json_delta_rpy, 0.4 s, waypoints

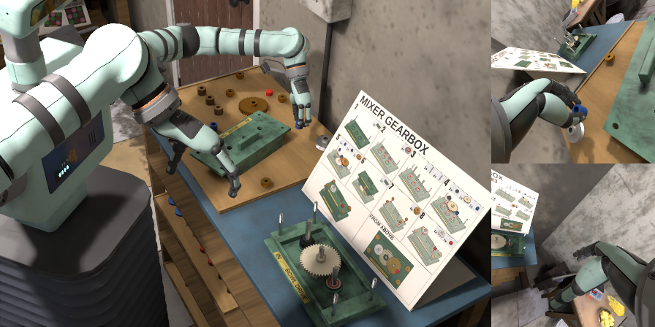R 432 -135 1312, 0 0 -100, 100 0 0, 81, tips 13 -10 103, 18 89 104, 3 90 105. L 385 529 944, -1 1 -100, -68 73 1, 14, tips 13 -26 104, 20 -52 105, 5 -54 105. Base. Camera 711 -659 1848, -28 70 -65, 93 37 0

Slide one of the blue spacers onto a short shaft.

{"right": {"position": {"x": 0.0, "y": 0.1, "z": 0.0}}, "left": {"position": {"x": 66.8, "y": -129.5, "z": 23.8}, "rotation": {"roll": -0.6, "pitch": -0.2, "yaw": -6.9}, "grip": 0.01, "thumb": {"thumb_x": 0.7, "thumb_y": -12.8, "thumb_z": -4.1}, "index": {"index_x": -1.1, "index_y": 6.3, "index_z": -1.9}, "middle": {"middle_x": -0.1, "middle_y": 7.3, "middle_z": -2.8}}}
